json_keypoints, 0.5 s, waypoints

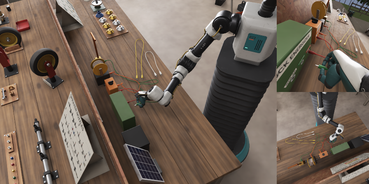R 377 -541 48, 30 -19 -94, -71 -69 -9, 2, tips 18 34 106, 19 57 108, 7 45 63, -10 43 56, -22 42 51. Base. Camera 1186 -94 1313, -55 -30 -78, -42 91 -5
{"arm": {"points": [341.2, -518.2, 160.3, 384.4, -533.3, 48.9, 369.0, -548.3, 47.0], "thumb": [17.9, 34.3, 106.1], "index": [19.1, 57.0, 108.0], "middle": [6.8, 44.8, 63.0], "ring": [-9.8, 43.0, 56.2], "little": [-21.9, 42.1, 51.3]}, "base": [0.0, 0.0, 0.000]}

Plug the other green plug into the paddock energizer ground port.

{"arm": {"points": [346.0, -521.3, 147.6, 388.5, -537.4, 36.1, 374.3, -551.3, 34.5], "thumb": [18.9, 38.4, 104.9], "index": [19.3, 52.9, 105.9], "middle": [6.8, 44.9, 63.4], "ring": [-9.9, 43.2, 56.0], "little": [-21.3, 41.2, 51.9]}, "base": [0.0, 0.1, 0.000]}
